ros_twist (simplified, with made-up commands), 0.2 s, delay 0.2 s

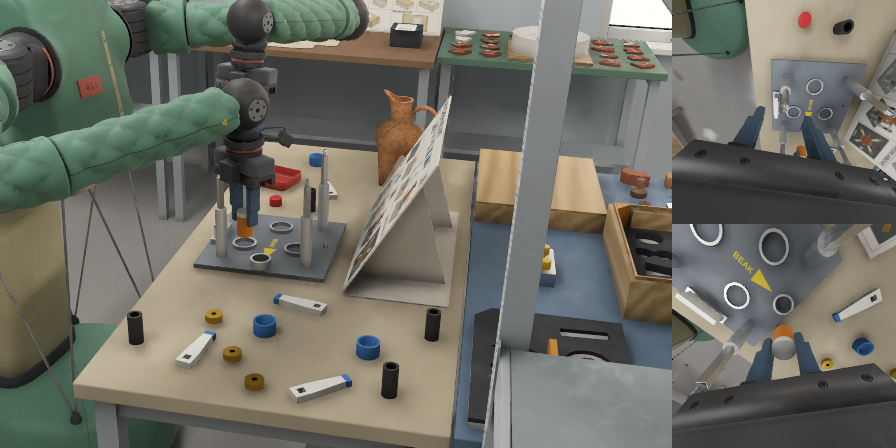R 635 -317 122, 0 0 -100, 91 -42 0, 29. L 549 -116 216, -1 -13 -99, 100 -6 0, 52. Camera 1192 -1592 752, -26 87 -42, 95 30 3

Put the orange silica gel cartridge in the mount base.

right_twist: {linear: {x: 0.018, y: 0.022, z: -0.067}, angular: {x: -0.01, y: -0.03, z: 0.08}}
right_gripper: {position: 0.000}
left_twist: {linear: {x: 0.022, y: 0.161, z: -0.184}, angular: {x: -0.23, y: 0.05, z: -0.35}}
left_gripper: {position: 0.052}
